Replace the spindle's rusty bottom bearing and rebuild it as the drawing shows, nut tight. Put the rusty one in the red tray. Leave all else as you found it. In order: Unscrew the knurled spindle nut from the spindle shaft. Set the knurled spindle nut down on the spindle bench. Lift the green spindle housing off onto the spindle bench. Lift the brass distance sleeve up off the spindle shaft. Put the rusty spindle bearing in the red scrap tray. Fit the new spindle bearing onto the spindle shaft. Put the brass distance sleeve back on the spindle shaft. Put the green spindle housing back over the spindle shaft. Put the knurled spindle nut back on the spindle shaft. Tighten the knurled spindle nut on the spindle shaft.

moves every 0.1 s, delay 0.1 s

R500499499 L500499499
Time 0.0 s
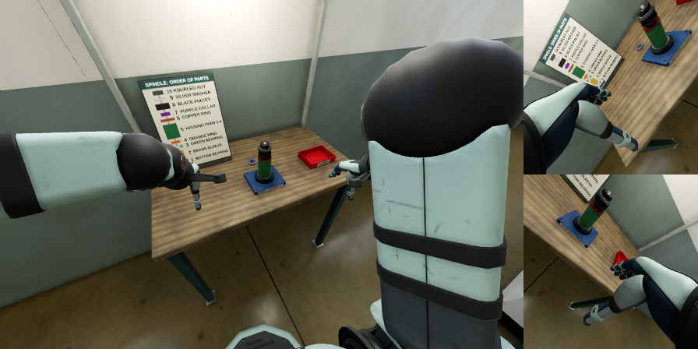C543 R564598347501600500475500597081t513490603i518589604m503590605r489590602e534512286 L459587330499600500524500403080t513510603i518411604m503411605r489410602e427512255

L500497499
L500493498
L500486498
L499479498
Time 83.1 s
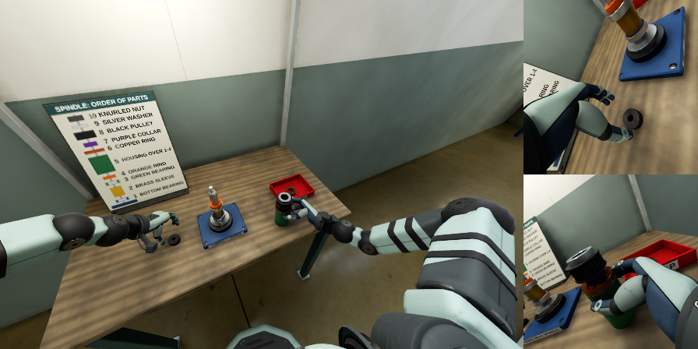C543 R523630346402522502502500600052t511507605i519571605m504572605r492535548e607573298 L424634326500600500476500403059t513497605i520425606m505425606r492466555e388544252

R500466498 L500520498
R500456498 L499518498m500502500
R499449498t510538489e522492465 L499514498t500494500i500503500m500504499r500500499
R499446498e525514456 L500508498t500499500i500502500m500503500r500500501
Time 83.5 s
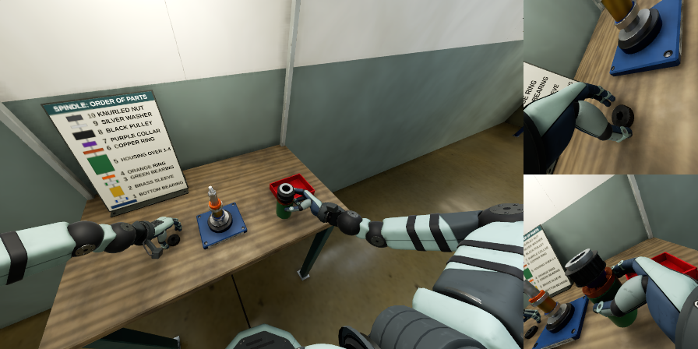C544 R523615346402521502502501600052t508508604i519571605m504572605r492536547e613567290 L424643326500600500476500403053t513494605i520428606m505429606r492466555e387549255

R500446498501499500500e520532460 Lt500497500i500504500m501505500r500500501
R501447498e510530474 Lt500497500i500504500m501505500r500500501
R501447499 Li500504500m500505500
R499449499 Lt500497500i500505500m500505500
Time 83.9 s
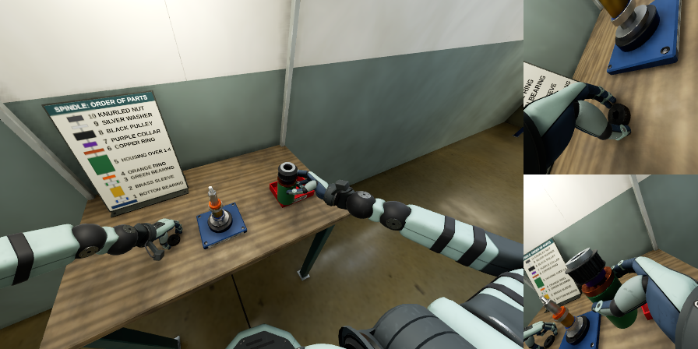C543 R523593347402521502502501600052t510508604i519571605m504572605r492536547e621578273 L424644326500600500476500403044t513490605i520433606m506434605r492466556e387550256

R496452498 Lt500497500i500505500m500505500
R490457497 Lt500496500i500506500m500505500
R483465496t509538489 Lt499501500i500506500m500505500
R476474496e490466518 Li500506500m500501500
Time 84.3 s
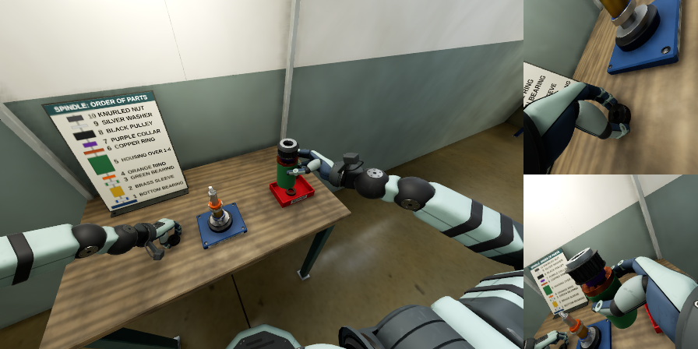C543 R520575346402521502502501600052t510508604i519571605m504572605r492536547e621574274 L424644326500600500476500403036t513488605i520439606m505439606r492466556e387550256

R469482496e485464522 Lt500498499i500501499m500502499
R462491495e478459526 Lt501489499i500502499m500503499r500500499
R458493495 L499498499t501483497i500504498m500506498r500500497
R456497494 L499491499t501485498i499505499
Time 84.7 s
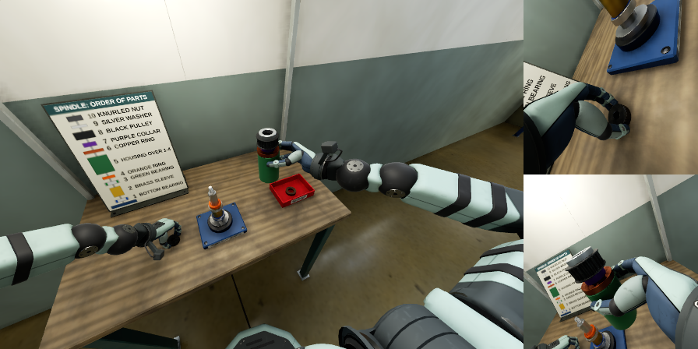C543 R505569345402521502502500600052t513508604i519572605m504572605r492536547e615557283 L424644326500600500476500403035t513488605i520441605m505440605r492466556e387550256

R456497494 L500482499500501500500i499507499m500507498
R457497494 L501470500500506500500r500500498
R458497494 L502459503500511500500t501486498m499508498r500500498
R457497494 L503450506501517500500t501484497i499508498m499509497r500500498
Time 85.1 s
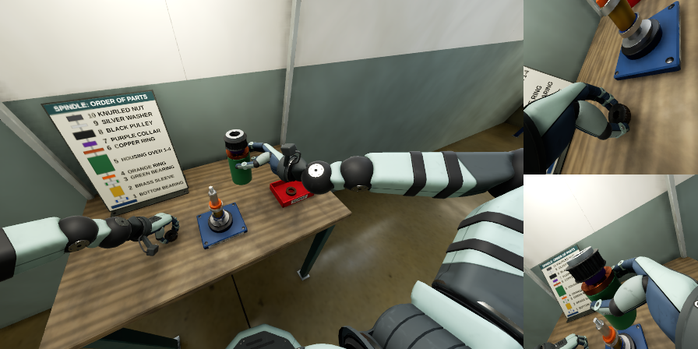C544 R485569343402521502502500600052t513508604i519572605m504572605r492536547e599541295 L424635327500600500470500405033t513487605i520441605m506440605r492466552e388546253

R458498495 L504446507500522500500t501482497i499509498r500500498
R463501496t505538489 L504445508500524500500t501482496m500509497r500500498e508483496
R470506496 L505444509500524500500r500500498
R484516497 L505446509500523500500r500500498
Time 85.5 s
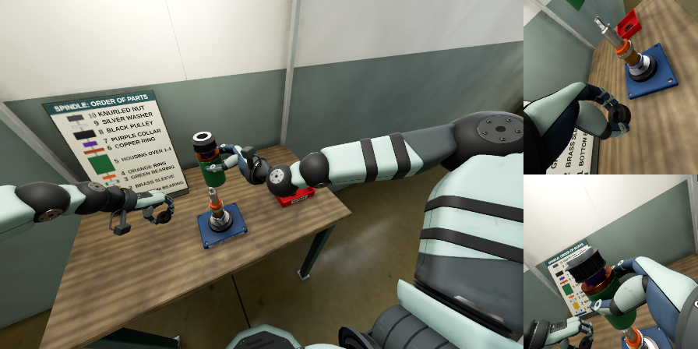C543 R468570342402521502502500600052t513508604i519572605m504572605r492536547e579533304 L426611331500600500440500420033t513486605i520441605m505441605r492466550e391537248

R497523499500500501500 L505451508500521500500
R504527500 L505464505500516500500
R504529499 L504476503500510500500r500499499
R502528498 L502489500500505500500
